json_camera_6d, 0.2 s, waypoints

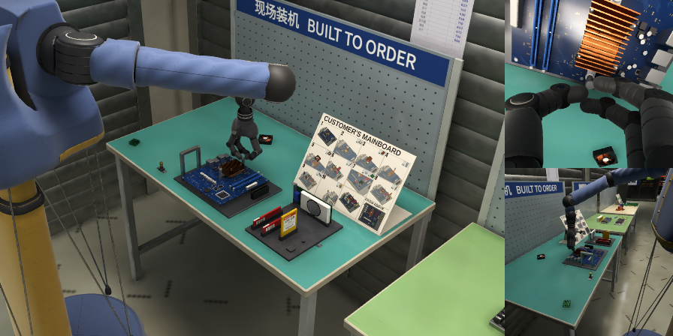R -29 -43 2373, -1 83 55, -83 -32 47, 0, tips 0 -12 160, 15 15 163, -15 -1 156. Base. Camera 1309, 1 -84 -54
{"arm": {"position": [-0.029, -0.043, 2.373], "rotation": [-0.564, 0.449, -0.692, -0.825, -0.318, 0.466], "gripper": 0.000, "thumb": [0.000, -0.012, 0.160], "index": [0.015, 0.015, 0.163], "middle": [-0.015, -0.001, 0.156]}, "base": [0.000, 0.000, 0.000]}

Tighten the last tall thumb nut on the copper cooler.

{"arm": {"position": [-0.028, -0.039, 2.369], "rotation": [-0.857, 0.277, -0.435, -0.516, -0.479, 0.711], "gripper": 0.000, "thumb": [0.000, 0.009, 0.145], "index": [0.015, -0.011, 0.148], "middle": [-0.015, -0.008, 0.151]}, "base": [0.000, 0.000, 0.000]}
